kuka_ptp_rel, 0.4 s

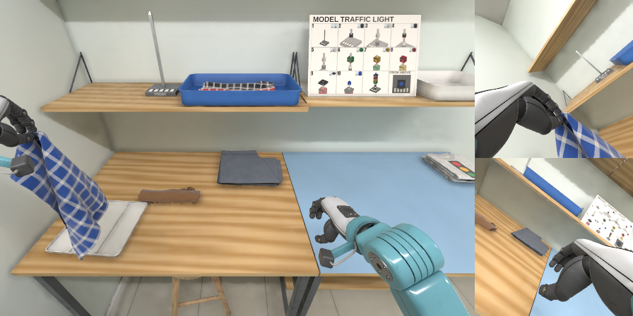R joints 14 22 -16 135 6 -82 33, 471 -192 1008, 33 12 -94, 95 -5 32, 40, tips 16 20 125, 21 74 125, 4 74 125. L joints 32 44 6 136 12 -85 33, 504 404 1242, 67 25 -70, -66 -24 -71, 0, tips 16 -41 123, 21 -54 125, 4 -56 124. Torso joints 359. Base. Head 0 34. Camera 140 0 1433, 83 0 -56, 0 -100 0

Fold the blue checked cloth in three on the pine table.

R: PTP_REL {A1 -0.90, A2 -1.91, A3 4.22, A4 -3.45, A5 6.83, A6 4.52, A7 2.30}
R: GRIP(39.5)
L: PTP_REL {A1 6.96, A2 -3.70, A3 -9.32, A4 -1.93, A5 -2.82, A6 -2.06, A7 0.35}
